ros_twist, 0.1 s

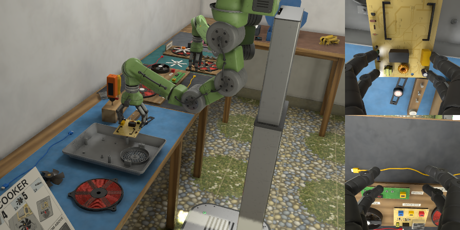R 388 -559 136, 0 0 -100, -7 100 0, 72, tips 18 -44 146, 18 44 147, -18 44 147, -18 -43 147. L 468 141 89, -1 0 -100, 99 11 -1, 82, tips 19 50 147, 18 -49 147, -18 -49 147, -18 51 146. Base. Camera -178 1542 925, 28 -84 -46, -94 -34 6

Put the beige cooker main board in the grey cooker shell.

right_twist: {linear: {x: 0.000, y: 0.000, z: 0.000}, angular: {x: 0.00, y: 0.00, z: 0.00}}
right_gripper: {position: 0.073}
right_thumb: {thumb_x: 0.000, thumb_y: 0.000, thumb_z: 0.000}
right_index: {index_x: 0.000, index_y: 0.000, index_z: 0.000}
right_middle: {middle_x: 0.000, middle_y: 0.000, middle_z: 0.000}
right_ring: {ring_x: 0.000, ring_y: 0.000, ring_z: 0.000}
left_twist: {linear: {x: 0.153, y: 0.215, z: -0.016}, angular: {x: 0.01, y: 0.09, z: -0.19}}
left_gripper: {position: 0.067}
left_thumb: {thumb_x: 0.000, thumb_y: 0.000, thumb_z: 0.000}
left_index: {index_x: 0.000, index_y: 0.000, index_z: 0.000}
left_middle: {middle_x: 0.000, middle_y: 0.000, middle_z: 0.000}
left_ring: {ring_x: 0.000, ring_y: 0.000, ring_z: 0.000}
cmd_vel: {linear: {x: 0.000, y: 0.000}, angular: {z: 0.00}}
